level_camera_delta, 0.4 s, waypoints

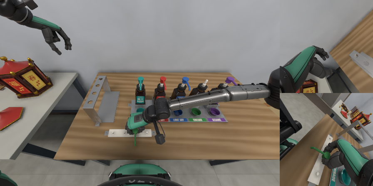R -21 488 181, 0 100 1, -100 0 0, 16, tips 16 32 124, 23 62 125, 7 63 125, -10 40 59, -21 40 53. L -367 186 457, 1 100 0, -21 0 -98, 39, tips 15 -20 125, 24 -74 125, 6 -74 125, -10 -40 66, -21 -39 60. Base. Head 0 41. Camera 518, 0 73 68, 100 0 0

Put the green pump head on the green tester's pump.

R508423504500500500484t501516495i499493498m500491497r500501497l500501498 L500500500t500499500i500500500m500500500r500500500l501500500 B500500500
